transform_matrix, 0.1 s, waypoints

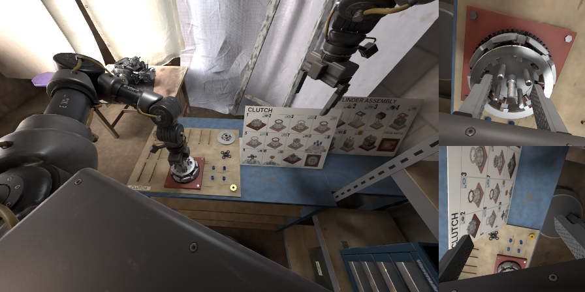R 591 -66 402, 0 0 -100, -71 -70 0, 110. L 367 324 95, 0 0 -100, 94 34 0, 52. Base. Head 24 52. Camera 119 31 671, 56 25 -79, 41 -91 0
right matrix: 0.704 -0.710 0.000 0.591 -0.710 -0.704 0.001 -0.066 -0.001 -0.001 -1.000 0.402; gripper: 0.110
left matrix: -0.344 0.939 -0.002 0.367 0.939 0.344 -0.003 0.324 -0.002 -0.003 -1.000 0.095; gripper: 0.052
base: 0.000 0.000 0.000
head: 0.418 0.907

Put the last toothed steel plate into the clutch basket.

right matrix: 0.711 -0.704 0.000 0.591 -0.704 -0.711 0.003 -0.067 -0.002 -0.002 -1.000 0.403
left matrix: -0.344 0.939 -0.001 0.367 0.939 0.344 -0.004 0.324 -0.003 -0.002 -1.000 0.079; gripper: 0.055
base: 0.000 0.000 0.001
head: 0.414 0.908
